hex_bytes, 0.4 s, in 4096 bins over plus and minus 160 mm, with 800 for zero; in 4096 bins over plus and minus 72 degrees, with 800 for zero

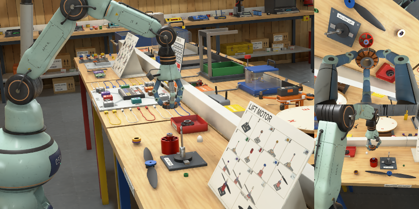R 19 468 1850, -1 100 0, -17 0 99, 52, tips 0 -33 146, 30 17 146, -29 17 146. Base. Camera 662, -2 25 97, 100 6 0

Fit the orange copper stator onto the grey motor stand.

7A13737D48037FB769BD2800800800800800800800800800800800800
